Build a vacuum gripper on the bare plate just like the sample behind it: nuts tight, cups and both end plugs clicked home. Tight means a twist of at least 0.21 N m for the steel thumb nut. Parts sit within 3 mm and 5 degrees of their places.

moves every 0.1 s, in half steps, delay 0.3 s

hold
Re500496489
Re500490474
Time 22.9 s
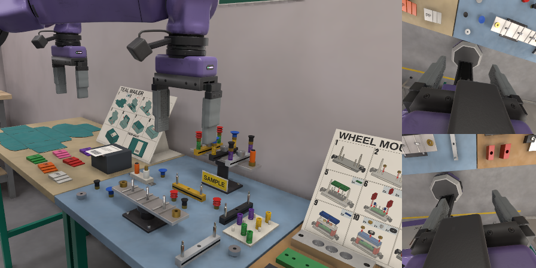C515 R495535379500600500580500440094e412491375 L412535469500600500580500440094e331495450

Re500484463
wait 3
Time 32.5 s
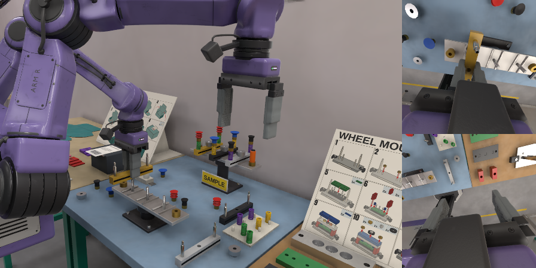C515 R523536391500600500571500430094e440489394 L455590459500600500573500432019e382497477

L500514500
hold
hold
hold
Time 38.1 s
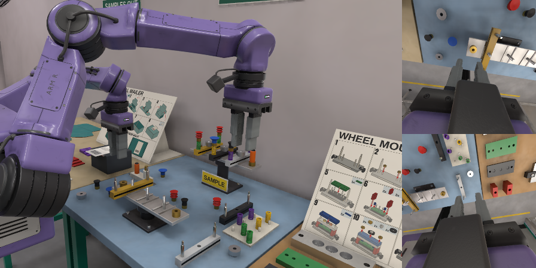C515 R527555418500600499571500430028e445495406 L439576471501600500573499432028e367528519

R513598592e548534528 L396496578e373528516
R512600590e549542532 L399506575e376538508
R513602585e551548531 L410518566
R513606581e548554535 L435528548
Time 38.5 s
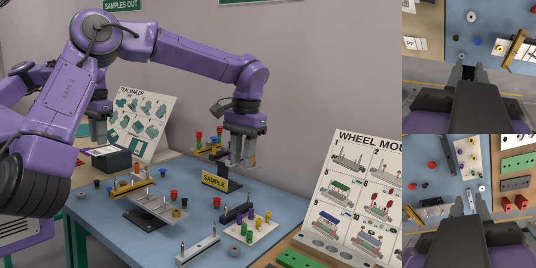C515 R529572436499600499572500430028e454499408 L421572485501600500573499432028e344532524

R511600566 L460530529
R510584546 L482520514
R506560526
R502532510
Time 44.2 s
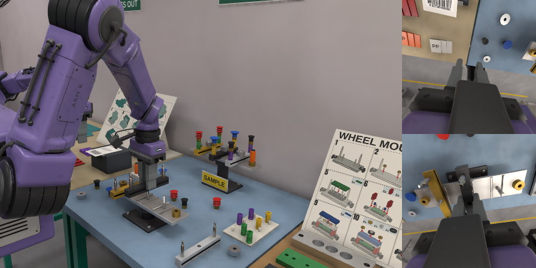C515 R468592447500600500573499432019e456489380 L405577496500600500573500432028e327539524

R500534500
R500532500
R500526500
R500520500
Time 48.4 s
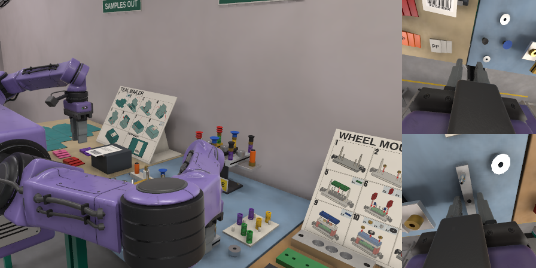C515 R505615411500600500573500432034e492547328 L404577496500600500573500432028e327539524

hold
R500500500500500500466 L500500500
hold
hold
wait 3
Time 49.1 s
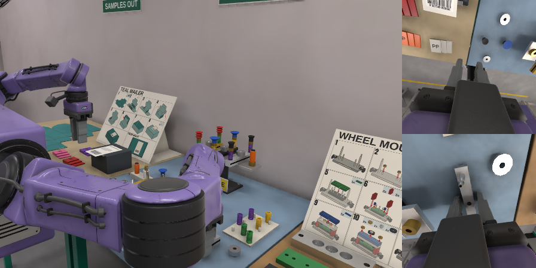C515 R505615411500600500573500431034e492547329 L405577496500600500573500432028e327539524

hold
hold
R498488501
R497470503
R487446512e501492502
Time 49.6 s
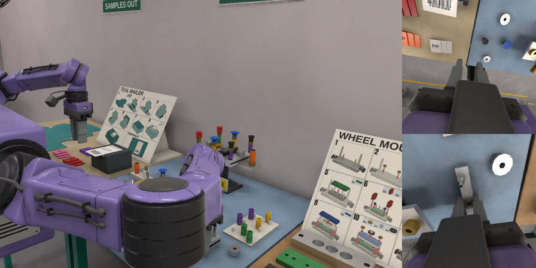C515 R505615411500600500573500431019e492547329 L405577496500600500573500432028e327539524

R474426526
R458416540
R449416555
R441422562500498500500
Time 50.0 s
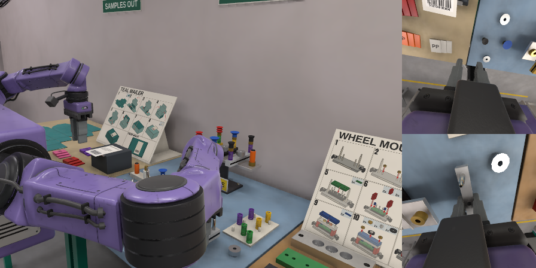C515 R503607412500600500573500431019e493545329 L405577496500600500573500432028e327539524

R435430569
R431442571e496420571
R431454571e493430574
R441474562e496450564
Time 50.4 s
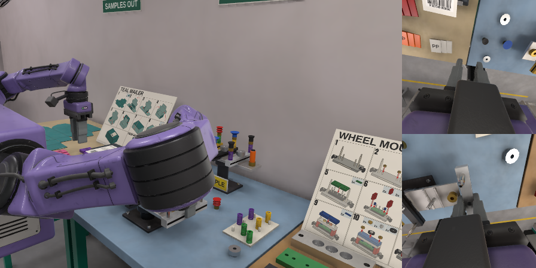C515 R493593423501600500573499432019e493528340 L405577496500600500573500432028e327539524

R458496545
R475510525
R491512510
hold
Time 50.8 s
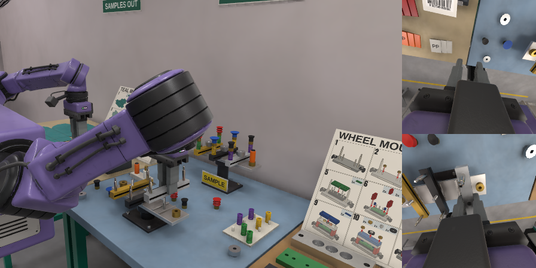C515 R482587434501600499573499432019e492518352 L404577497500600500573500432028e327539524

hold
hold
hold
R500502500
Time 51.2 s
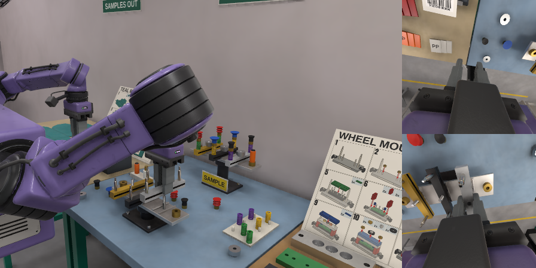C515 R481589435500600500573500432019e492517354 L405577496500600500573500432028e327539524

R503506501
R503508501
R501510502
R500512500
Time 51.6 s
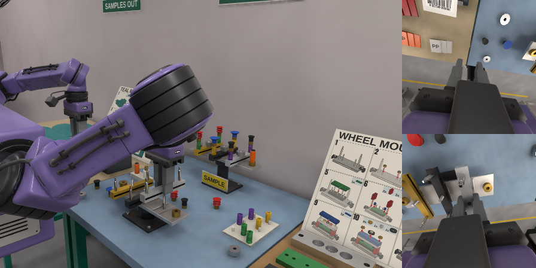C515 R481590435500600500573500432019e492517354 L405577496500600500573500432028e327539524

R499514498
R499510498
hold
hold
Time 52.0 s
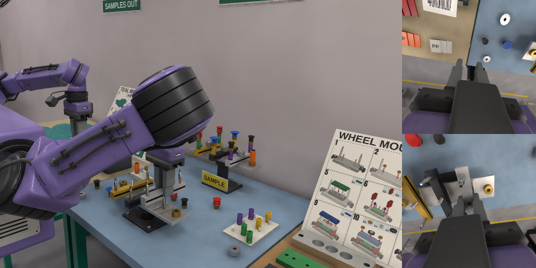C515 R481592435500600500573500432019e493518354 L405577496500600500573500432028e327539524

hold
R500512500
R500526500
R500534500
R500532500
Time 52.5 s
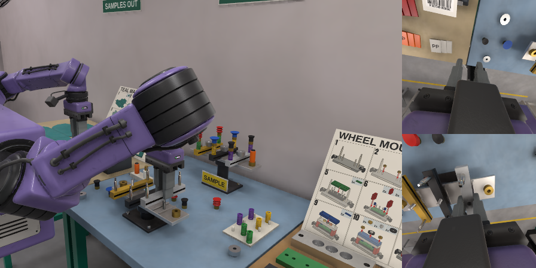C515 R481593435500600500573500432019e493518354 L405577496500600500573500432028e327539524

R500526500
R500520500
R500512500
hold
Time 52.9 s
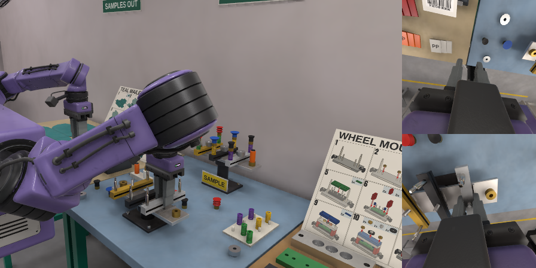C515 R481599435500600500573500432019e494520356 L405577496500600500573500432028e327539524

hold
R500502500502502499521
Re502506499
R500500500
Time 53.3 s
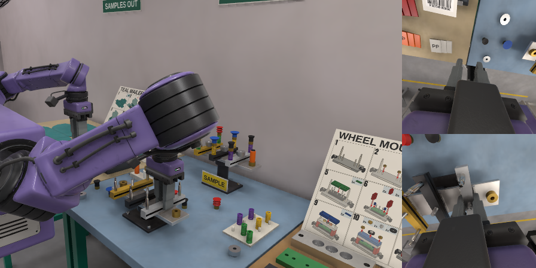C515 R481600435500600500573500432019e494520356 L405577496500600500573500432028e327539524

hold
R500496500
R500476500500498500500
R504454499500496500500
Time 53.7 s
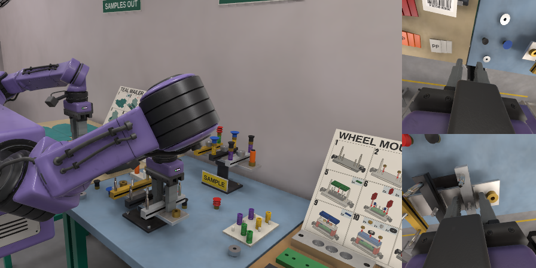C515 R481600435500600501573500431040e495521356 L405577496500600500573500432028e327539524

R518430491500482500500e491496471
R537424479500466500500e494510457
R564440461498450501500e502534445
R588468450497440499500e508554439
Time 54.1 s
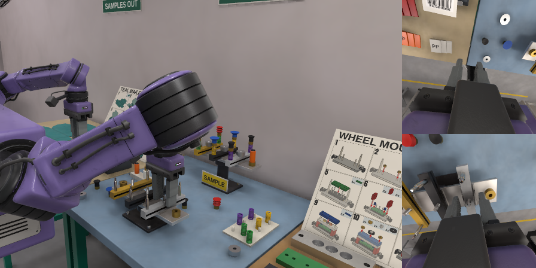C515 R482594435500600501575500434040e493519353 L405577497500600500573500432028e327539524

R602498442497434499500
R605518441499432498500
R602534442499432498500
R598544444499432498500
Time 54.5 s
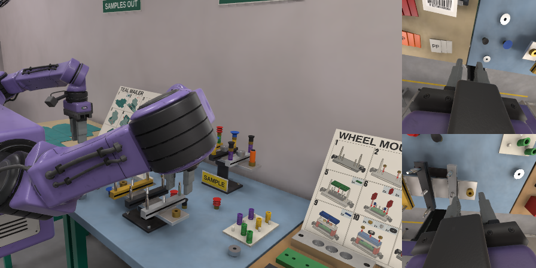C515 R496586427500600501593500463040e494528343 L404577496500600500573500432028e327539524

R595554447497432499500
R590562449497434499500
R577574456497438499500
R561582465499446498500
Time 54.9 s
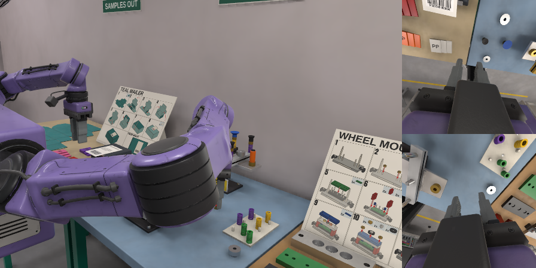C515 R513593418500600501600500505040e495539335 L405577496500600500573500432028e327539524

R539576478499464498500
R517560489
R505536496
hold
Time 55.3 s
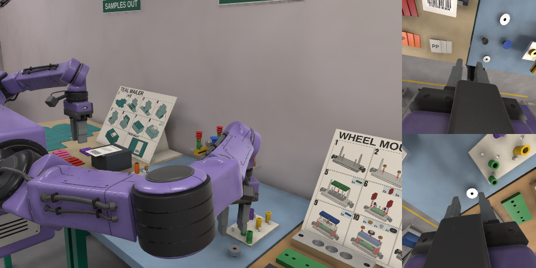C515 R525606411499600500593501537040e495546333 L405577496500600500573500432028e327539524

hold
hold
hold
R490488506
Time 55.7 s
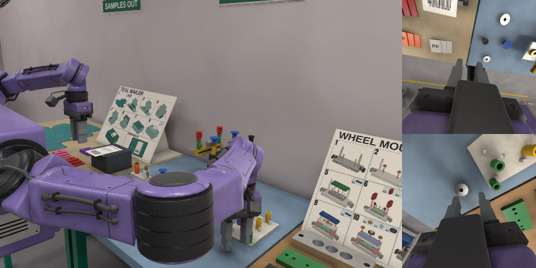C515 R526610411500600500592500539040e495547333 L405577496500600500573500432028e327539524

R476480516
R455482529
R444496537500498500500
R449510533
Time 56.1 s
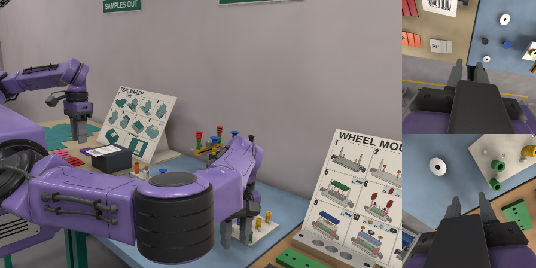C515 R524609412500600500592500539040e495546333 L405577496500600500573500432028e327539524

R464520523e508498514
R483516511500500500500
hold
hold
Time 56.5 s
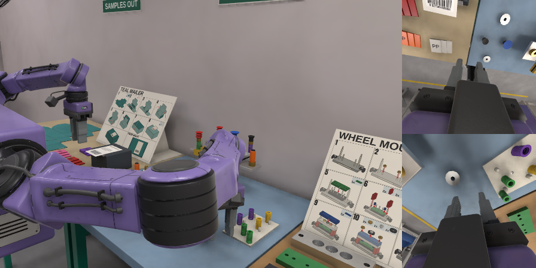C515 R515610417500600500592500540040e496544336 L404577497500600500573500432028e327539524

hold
R491490506
R484480513
R467482526
R458494534
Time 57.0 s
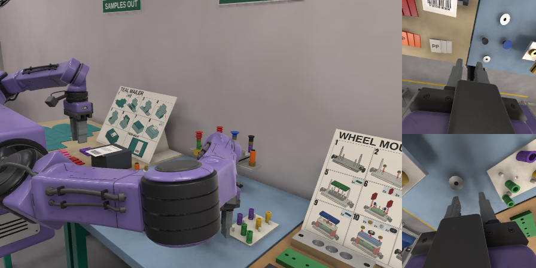C515 R515611418500600500592500540040e497544337 L405577496500600500573500432028e327539524

R461510533
R474518521
R488516509501500502500
R496508501
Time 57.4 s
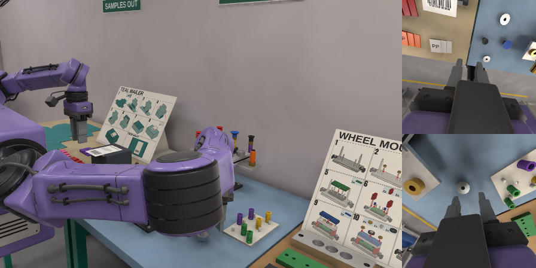C515 R509608422501600500592500540040e498540341 L404577496500600500573500432028e327539524

hold
hold
hold
R500512500
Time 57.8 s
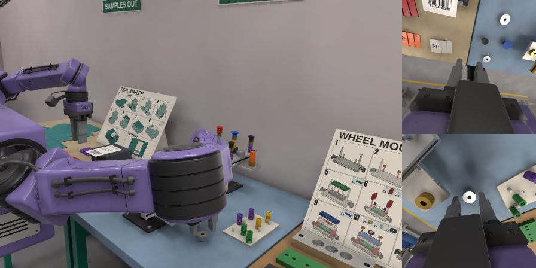C515 R507611424500600500592500540040e498540342 L405577496500600500573500432028e327539524

R500524500
R500530500
R501526502
R500516500
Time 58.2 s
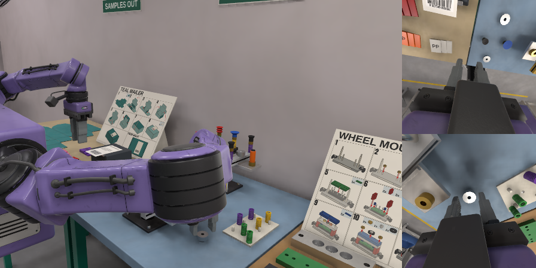C515 R506612424500600500592500540040e499540342 L404577496500600500573500432028e327539524

R500508500
hold
hold
hold
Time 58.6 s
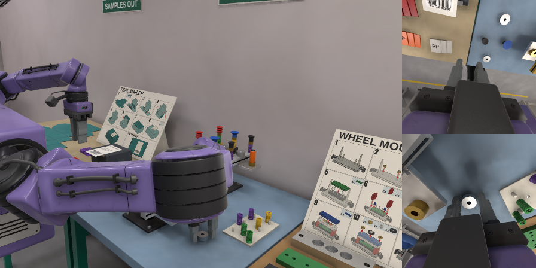C515 R507616425500600500592500540040e499541343 L405577496500600500573500432028e327539524

R500500500500502500460
hold
hold
hold
R500492500500494500500
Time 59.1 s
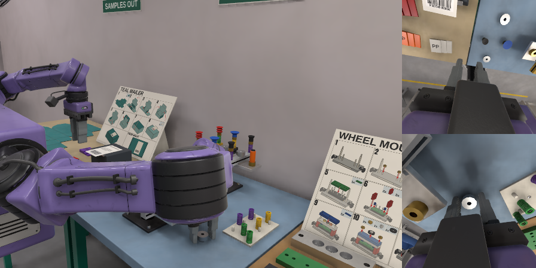C515 R507616424500600500592500539027e499541343 L405577496500600500573500432028e327539524

R500478500500484500500
R498462501500458500500
R496452501500422500500e497502493
R493446503500392500500e498504494
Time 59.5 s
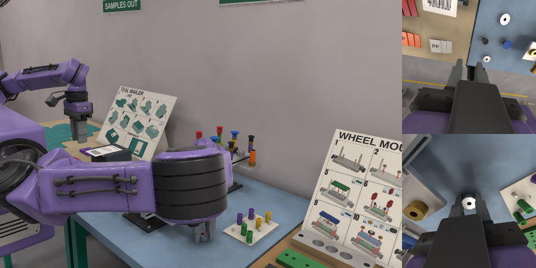C515 R507615424500600500591500542027e499541343 L405577496500600500573500432028e327539524

R489442504500376500500
R485440506499372498500
R480440508499370498500
R474442510500368500500
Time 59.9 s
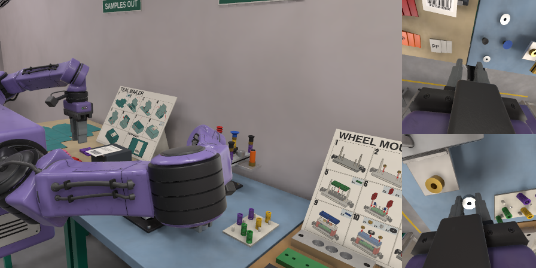C515 R506607425500600500561500579027e498541342 L405577496500600500573500432028e327539524

R469444514500368500500e503494507
R464448517500368500500
R458454519500370500500
R452460521500370500500
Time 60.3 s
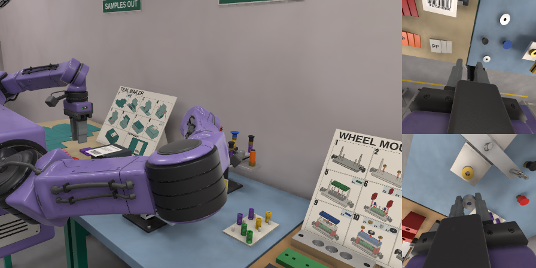C515 R501595427500600500474500597027e498539343 L405577496500600500573500432028e327539524

R446468522500370500500
R444476522500368500500e509498529
R442486523500368500500e511504532
R449498523501370502500
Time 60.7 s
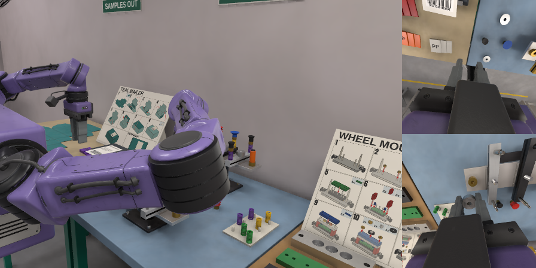C515 R493588430501600500412501547027e499537346 L405577496500600500573500432028e327539524

R456508520499372503500
R467516513498390501500
R480522508500420500500
R491520504500454500500
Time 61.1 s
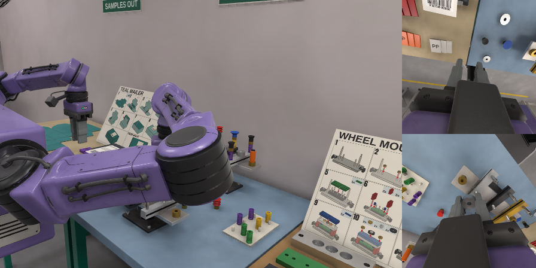C515 R484586434500600500405500468027e501538352 L405577496500600500573500432028e327539524

R498512501
hold
hold
hold
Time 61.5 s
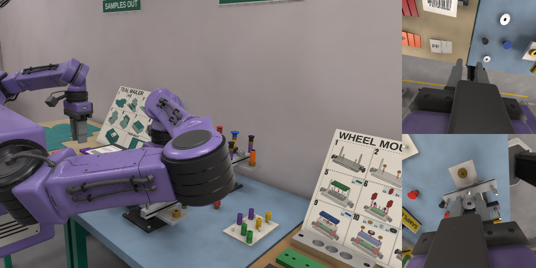C515 R481590435500600500424500435027e502540354 L405577496500600500573500432028e327539524

R500502500
R500506500
R500510500
R498512501
R498514501
R498514501
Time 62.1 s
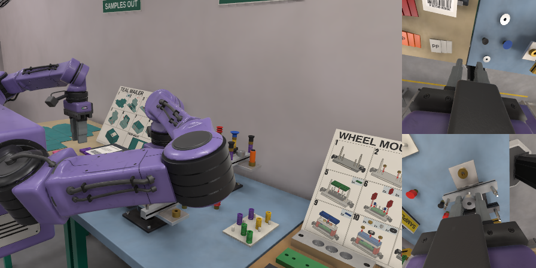C515 R481591435500600500424500435027e502540354 L405577496500600500573500432028e327539524

R500512500
hold
hold
hold
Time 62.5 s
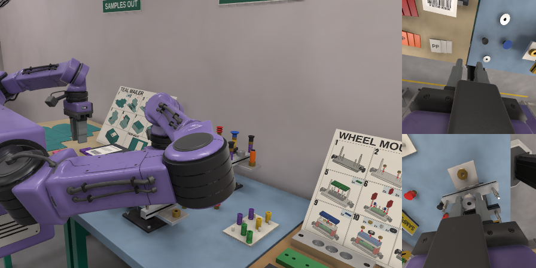C515 R481593435500600500424500435027e502541354 L405577496500600500573500432028e327539524

R500502500
R500506500
R500510500
R500510500501508502500
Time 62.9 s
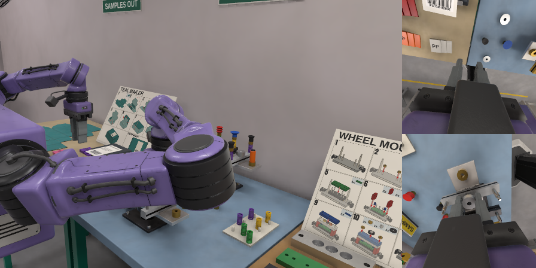C515 R481594435500600500424500435027e502541354 L405577496500600500573500432028e327539524

R500506500502546499500e499500498
R498502501502590499500
R498502501500622500500
R498502501500632500500
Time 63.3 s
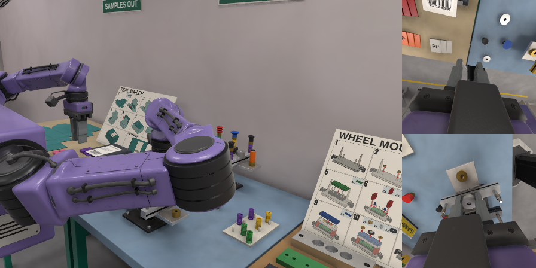C515 R481595435500600500419500442027e502542354 L405577496500600500573500432028e327539524

R499502503500636500500e495478498
R499502503500636500500
R501502502500636500500
R501502502500634500500e493478499
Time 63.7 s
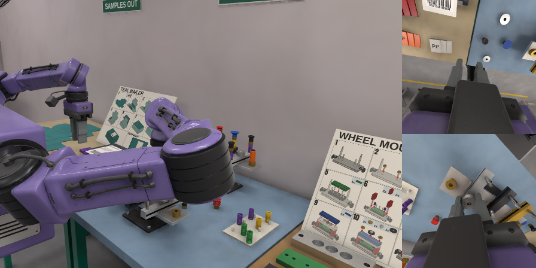C515 R481595435500600500401500515027e501537354 L405577496500600500573500432028e327539524

R501502502500634500500
R501502502500634500500
R501502502500636500500
R501504502500636500500e488470503
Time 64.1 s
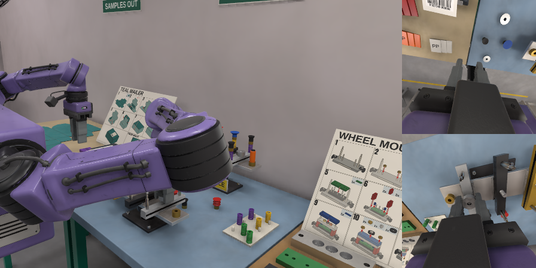C515 R481595435500600500445500584027e500533354 L404577496500600500573500432028e327539524

R500504500500634500500
R500504500500634500500e488472503
R500504500500634500500
R500504500500634500500
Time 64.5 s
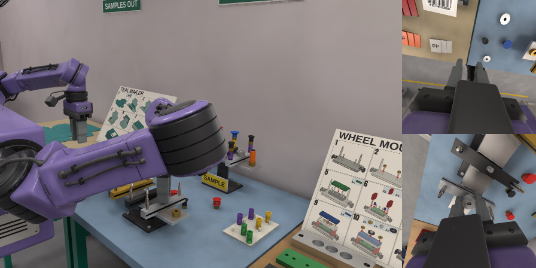C515 R481595435500600500526500597027e498528354 L404577496500600500573500432028e327539524

R500504500500634500500e479460506
R500504500500634500500
R500504500500636500500e474458510
R500504500500636500500
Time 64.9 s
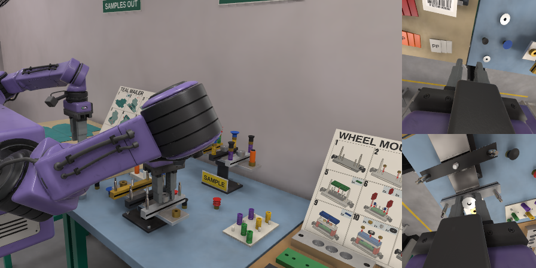C515 R481595435500600500589500546027e495521355 L404577496500600500573500432028e327539524

R498504501500634500500e467452513
R498504501500634500500
R498504501500634500500e458448519
R498504501500634500500
